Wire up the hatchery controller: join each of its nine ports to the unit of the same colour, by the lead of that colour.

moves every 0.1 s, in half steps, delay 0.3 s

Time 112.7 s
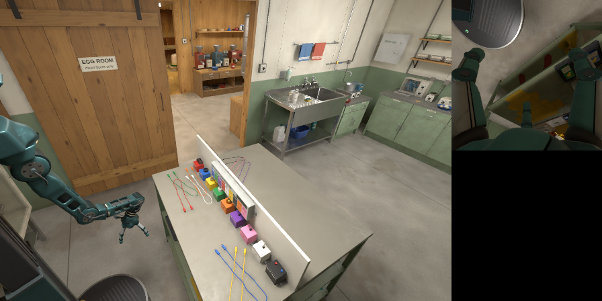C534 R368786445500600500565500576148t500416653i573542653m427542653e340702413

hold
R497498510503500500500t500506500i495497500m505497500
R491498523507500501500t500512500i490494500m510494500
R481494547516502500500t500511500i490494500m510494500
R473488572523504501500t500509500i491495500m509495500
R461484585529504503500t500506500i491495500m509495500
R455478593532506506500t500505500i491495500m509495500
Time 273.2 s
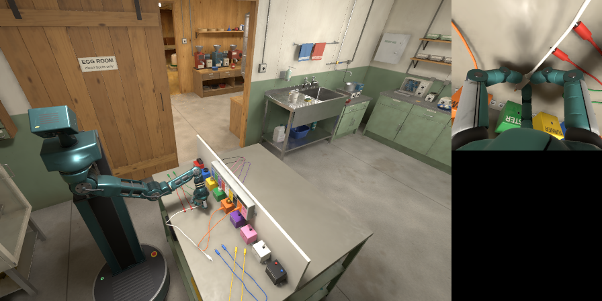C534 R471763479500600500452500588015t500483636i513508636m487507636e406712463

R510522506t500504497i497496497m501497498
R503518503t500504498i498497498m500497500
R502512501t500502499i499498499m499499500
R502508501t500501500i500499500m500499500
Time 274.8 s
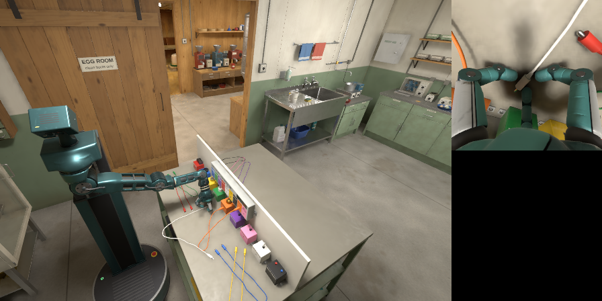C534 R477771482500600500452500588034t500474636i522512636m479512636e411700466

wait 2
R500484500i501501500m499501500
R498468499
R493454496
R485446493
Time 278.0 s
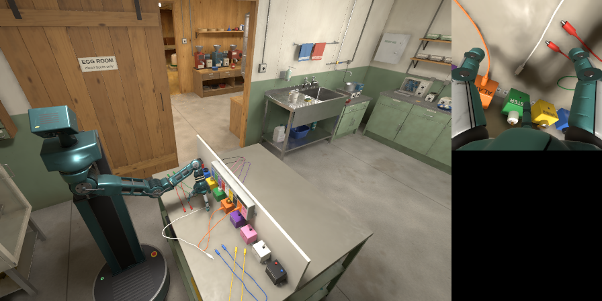C534 R470749478500600500452500588147t500420653i571541653m429541653e406712463

R517496483523524485500t500504500i490494500m510494500
R518492489524524484500t500504500i490494500m510494500
R521488491524524481500t500506500i490494500m510494500
R519484493524524481500t500507500i490494500m510494500
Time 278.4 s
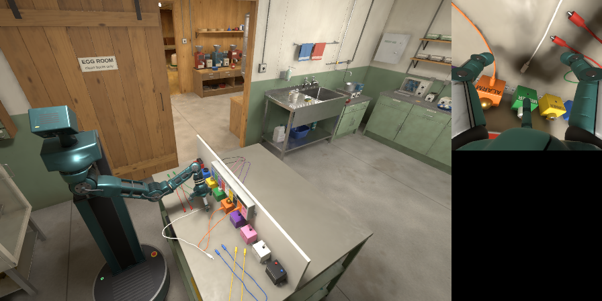C534 R473749475509599513464491593119t500432653i558534653m441534653e406716457

R519478493526522482500t500508500i490494500m510494500
R518476494526522482500t500508500i490494500m510494500
R518470497526522482500t500509500i490494500m510494500
R518468500526520482500t500509500i489494500m511494500
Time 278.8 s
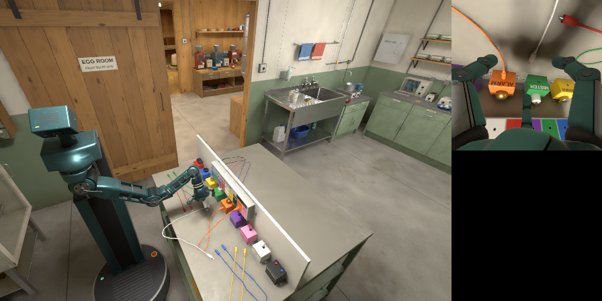C534 R478746474526593527479478595095t500439653i546527653m454527653e405719453

R519462503527518481500t500509500i489494500m511494500
R519458506527518481500t500512500i489494500m511494500
R516452509527518481500t500512500i489494500m511494500
R517450511528516482500t500512500i490494500m510494500
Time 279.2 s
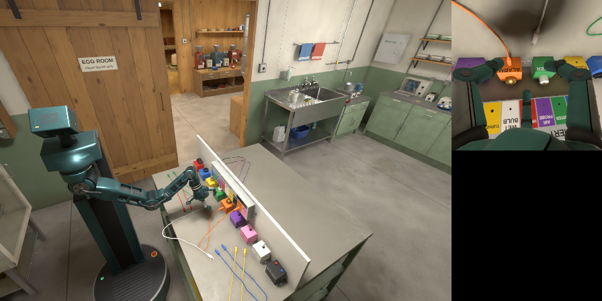C534 R483740474542582539490462592069t500450653i534520653m466520653e404722449

R515444513530516481500t500513500i495497500m505497500
R514440514530514481500t500513500i497498500m504498500
R512436520530512481500t500504499i495497498m506497498
R509432523531512482500t500512495i482489491m519489491
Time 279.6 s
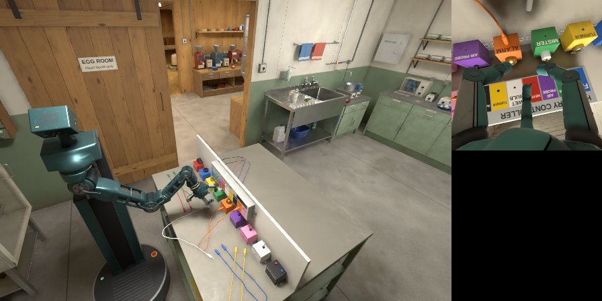C534 R487729476558566548494445583040t500465653i522512653m478513653e403723448

R506428526531510482500t500504500i500500499m500500499
R505426528532510480500t500510497i492495496m508495496
R502422531534508482500t500498502i509505504m490506504
R498420533534506485500m493504503
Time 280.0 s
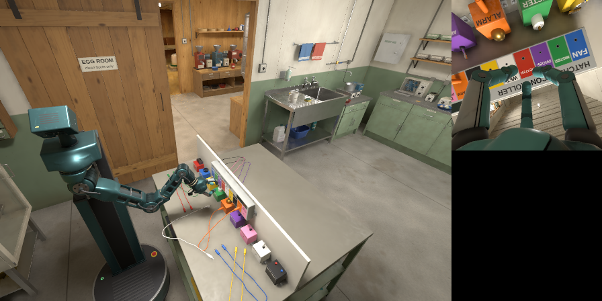C534 R489714480571545554493428569014t500478650i511506649m490506649e404723448

R494418535534504485500
R492418538533502483500
R491430535527500486500
R492448528521500491500
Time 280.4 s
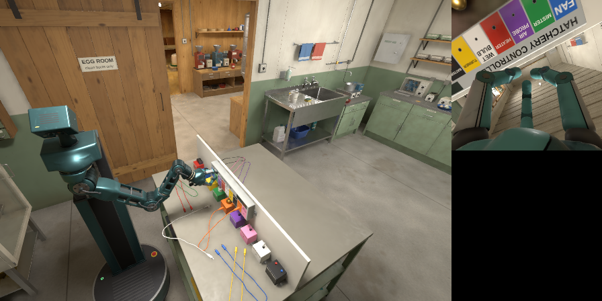C534 R490697487578522558487415550024t500478652i517510652m483510652e404721450

R496470517512500495500
hold
hold
hold
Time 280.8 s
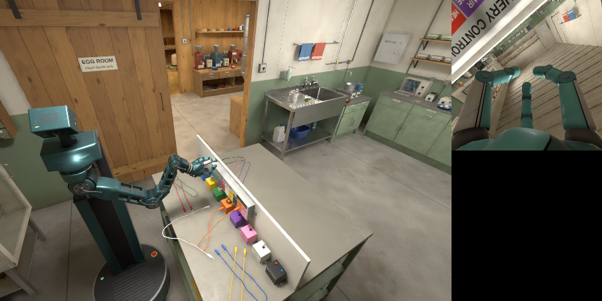C534 R488684493580506560480408535027t500477652i519511652m481511652e405720452

B504500500
B512500499
B519500498
B517500497
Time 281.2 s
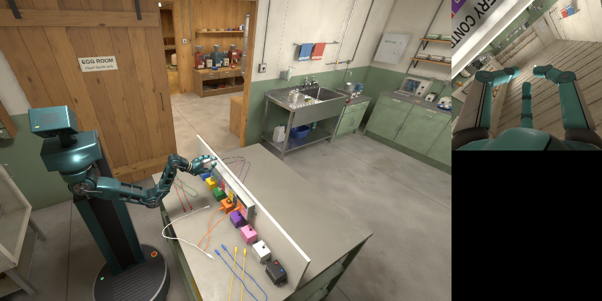C534 R488683494580504560479408533027t500477652i519511652m481511652e405719452

hold
hold
hold
hold
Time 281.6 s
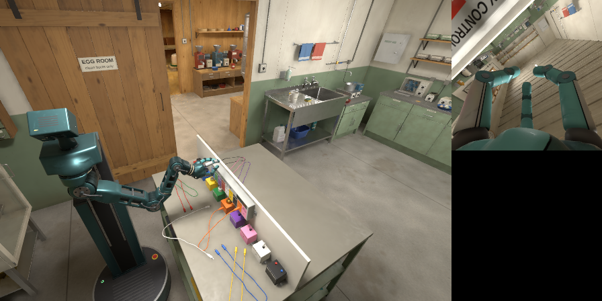C534 R492683487580504560480408533027t500477652i519511652m481511652e408719447

hold
hold
R502500494
hold
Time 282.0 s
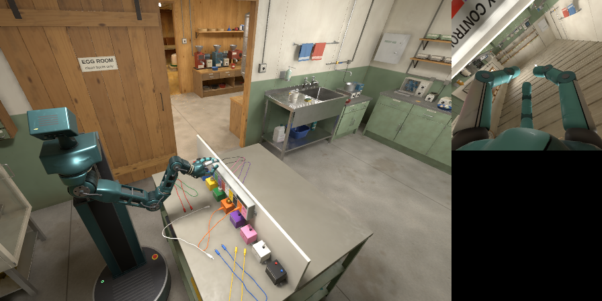C534 R491683489580504560480408534027t500477652i519511652m481511652e408719447

hold
hold
R495510496505502504500
R492522494508506509500
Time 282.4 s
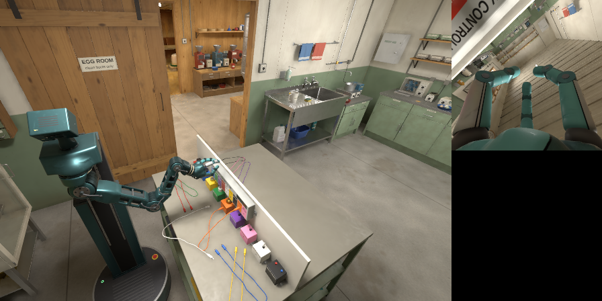C534 R491683488580504560480408534027t500477652i519511652m481511652e408719447

R484536491514510514500
R478548492519512521500
R474554491522514524500
R474558488523516525500
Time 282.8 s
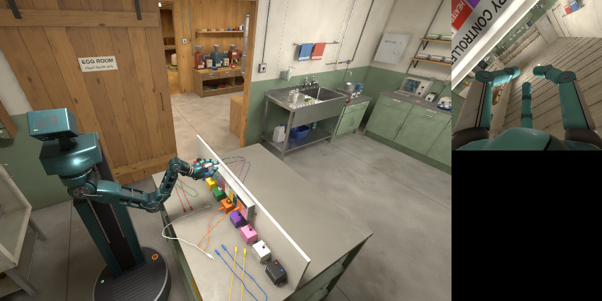C534 R490687487582506557487405529027t500477652i519511652m481511652e406722446

R475558486523516525500
R476558488523516525500
R476558488523516525500
R474558488525516526500
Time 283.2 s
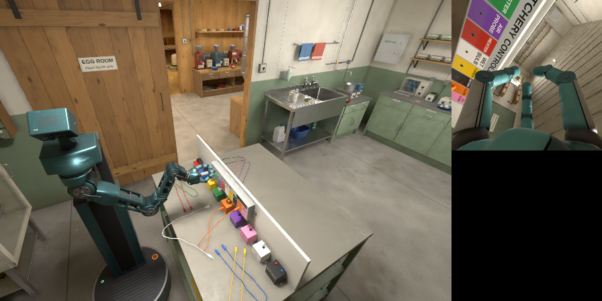C534 R484699484586512549507401513027t500477652i519511652m481511652e400728444

R474558488525514526500
R474558488523514525500
R475558486523516525500
R476556488522516527500
